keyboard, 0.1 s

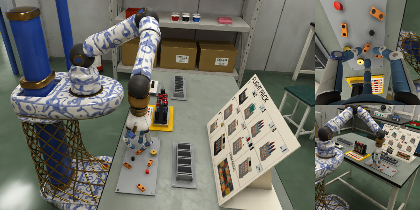R -46 619 703, 0 100 1, -75 0 66, 30, tips 0 -23 146, 20 11 147, -20 12 147. Base. Camera 658, 2 53 85, 100 -4 0

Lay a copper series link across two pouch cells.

-
